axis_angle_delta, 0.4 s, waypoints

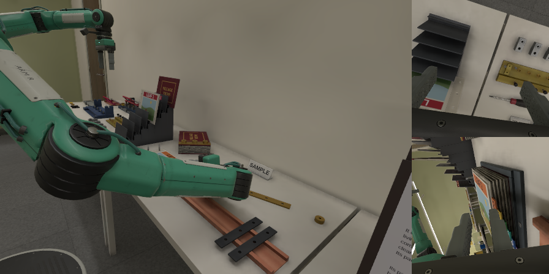R 546 -441 70, 11 98 -19, -3 -19 -98, 23. L 544 197 363, 0 0 -100, 0 100 0, 110. Base. Camera 97 -930 395, 69 66 -31, 71 -71 6

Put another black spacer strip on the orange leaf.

right position: -1.9 -7.6 -0.5; rotation: -0.99 0.10 0.02 22.6; gripper: 2.6
left position: -0.1 0.0 0.0; rotation: 0.06 -1.00 0.03 0.1
base: 0.0 0.0 0.0
